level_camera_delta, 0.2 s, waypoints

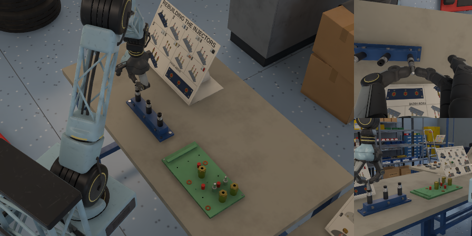R -163 1299 1359, -6 100 7, -58 -9 81, 8, tips 0 -17 157, 30 95 176, 0 13 160, -30 96 176. Camera 1434, 0 74 67, 100 0 0

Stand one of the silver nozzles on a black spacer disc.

R501479498500498500506t500496500i500500500m500504500r500499500
